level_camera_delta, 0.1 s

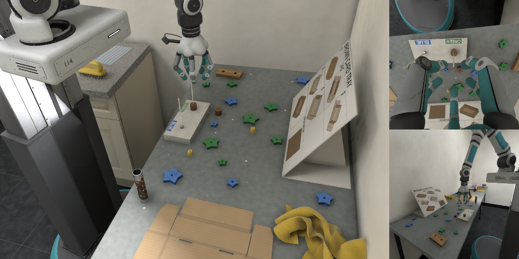R -42 592 1018, 0 100 0, 97 0 23, 54, tips 0 -35 147, 33 -11 147, 21 28 147, -20 28 147, -33 -11 147. Base. Camera 1568, -5 64 77, 100 7 0

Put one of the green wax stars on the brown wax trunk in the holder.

R542515489500507500501t500500500i500500500m501500500r500501500l500500500 B500500500
